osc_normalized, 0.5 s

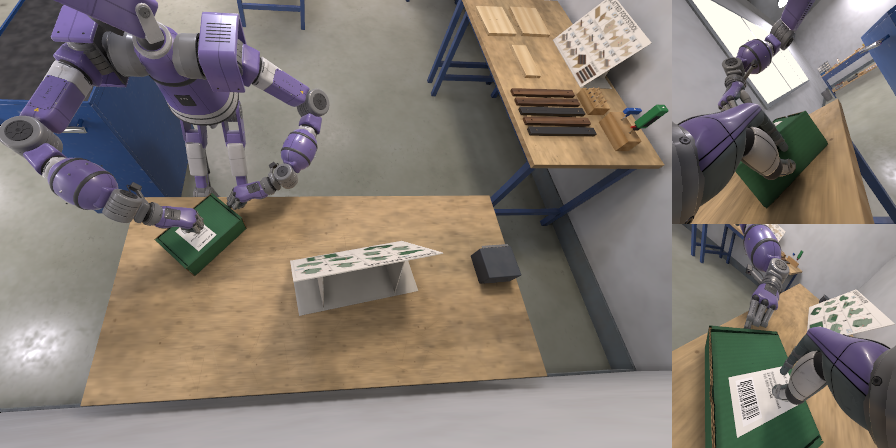R 493 66 125, -1 5 -100, -12 99 5, 9, tips 15 30 124, 15 64 126, 6 44 74, -10 40 66. L 373 167 56, 22 -53 -82, -31 76 -57, 7, tips 15 -31 124, 15 -63 125, 7 -43 74, -10 -40 66. Base. Camera 934 433 1039, -44 9 -89, 4 100 8

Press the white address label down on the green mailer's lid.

[0.089, 0.150, -0.078, 0.000, 0.000, 0.000, 0.81, 0.000, 0.000, 0.000, 0.000, 0.000, 0.000, 0.000, 0.000, 0.000, 0.000, 0.000, 0.000, 0.000, 0.000, 0.000, 0.000, 0.000, 0.000, 0.85, 0.000, 0.000, 0.000, -0.007, 0.004, -0.004, 0.000, 0.000, 0.000, 0.000, 0.000, 0.000, 0.000, 0.000, 0.000]
